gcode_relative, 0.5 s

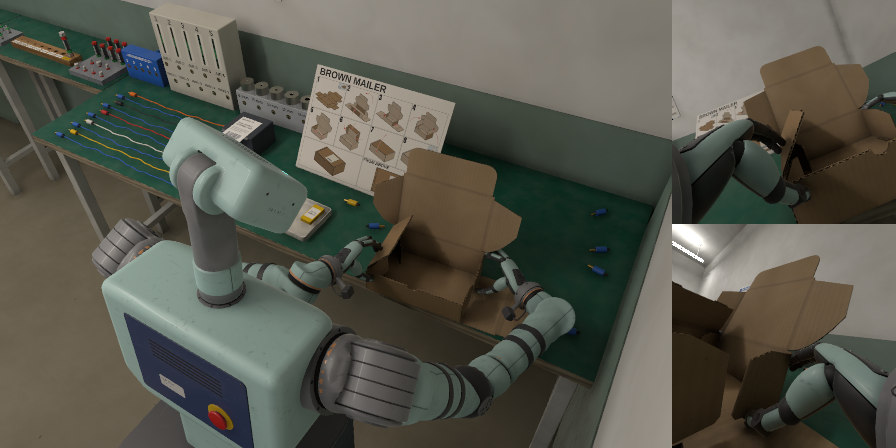R 597 -220 32, 10 79 -61, 74 35 58, 74, tips 22 -2 103, 17 80 106, 3 89 105. L 455 -11 85, 53 -41 -74, -85 -20 -49, 58, tips 12 -6 104, 16 -78 104, 4 -74 105. Base. Camera -280 -434 1037, 59 42 -70, 54 -84 -5

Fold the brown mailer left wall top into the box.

T1 G91 G1 X-0.2 Y0.5 Z0.3 A0.0 B0.0 C0.0 S54.7
T1 M100 (thumb) -3.4 3.9 0.7
T1 M100 (index) 0.1 -1.5 1.2
T1 M100 (middle) -0.1 -3.6 -0.2
T2 G91 G1 X6.9 Y-7.2 Z-8.7 A3.5 B9.4 C-8.4 S36.2
T2 M100 (thumb) 1.0 -6.8 0.0
T2 M100 (index) -0.1 4.2 0.6
T2 M100 (middle) -0.1 3.4 -0.2
